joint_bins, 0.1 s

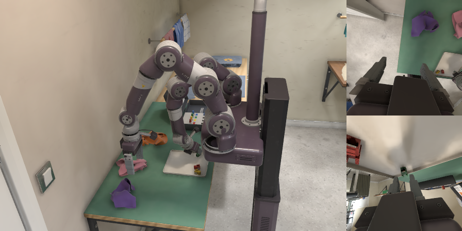R joints -28 49 65 73 -45 37 7, 225 -209 48, -26 -62 -74, 92 -38 -1, 30. L joints 14 19 17 114 0 30 -14, 391 269 291, 0 0 -100, 0 -100 0, 94. Torso joints 904. Base. Camera -45 1204 1040, 24 -85 -47, -97 -24 -6

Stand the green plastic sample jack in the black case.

129 133 127 124 128 127 127 80 128 128 128 128 128 128 128 255 128 128 128 128
